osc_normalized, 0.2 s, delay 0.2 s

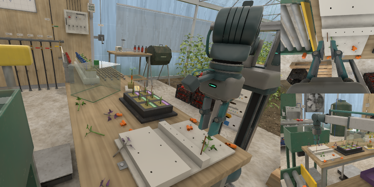R 790 358 982, 0 0 -100, -1 -100 0, 16. Camera 1099 542 1174, -46 -81 -35, -88 47 7

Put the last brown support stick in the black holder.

[-0.001, -0.001, -0.116, 0.000, 0.000, 0.000, 0.67]
